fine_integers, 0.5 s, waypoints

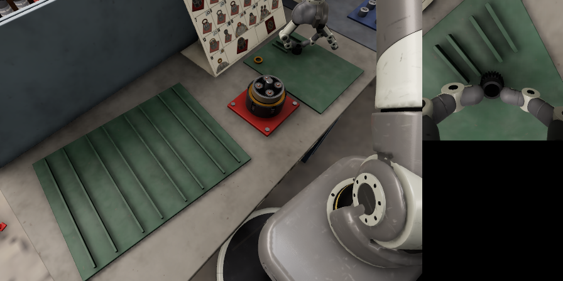R 567 -442 36, 0 0 -100, -51 -86 0, 20, tips 0 -23 158, 30 123 158, 0 20 160, -30 122 159. Base. Camera 137 269 670, 41 -29 -86, -60 -80 -2
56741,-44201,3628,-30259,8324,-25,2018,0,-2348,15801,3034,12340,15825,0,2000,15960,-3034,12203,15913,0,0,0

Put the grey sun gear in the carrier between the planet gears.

56781,-44202,4656,-30257,8322,-27,506,0,-1824,15519,3034,11131,16790,0,996,15609,-3034,10836,16956,1,-10,-1
